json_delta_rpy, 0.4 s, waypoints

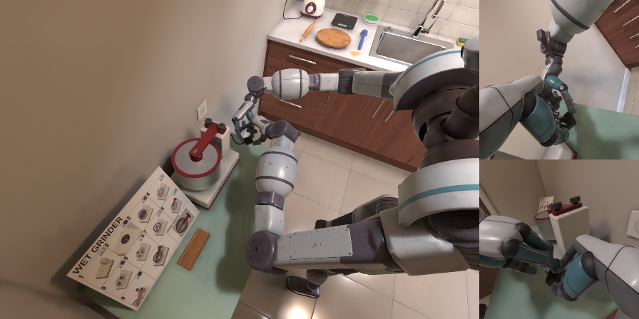R 582 -274 118, -49 50 -71, 72 70 0, 17, tips 21 34 153, 22 89 155, 9 55 78. L 552 -253 152, 37 -1 -93, -67 69 -27, 32, tips 21 -22 153, 22 -94 155, 9 -54 93. Base. Camera 384 512 1030, 16 -56 -81, -94 -34 4

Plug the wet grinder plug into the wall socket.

{"right": {"position": {"x": -0.3, "y": 0.0, "z": 0.1}, "grip": 0.02, "thumb": {"thumb_x": 2.4, "thumb_y": 17.9, "thumb_z": -4.9}, "index": {"index_x": 3.0, "index_y": -17.9, "index_z": -3.9}, "middle": {"middle_x": 0.0, "middle_y": -0.8, "middle_z": 0.5}}, "left": {"position": {"x": 15.4, "y": -5.4, "z": -37.7}, "rotation": {"roll": -3.2, "pitch": -2.4, "yaw": 2.5}, "thumb": {"thumb_x": 0.0, "thumb_y": 0.3, "thumb_z": 0.0}, "index": {"index_x": 0.1, "index_y": 0.0, "index_z": -0.2}, "middle": {"middle_x": 0.0, "middle_y": 0.0, "middle_z": 0.2}}}
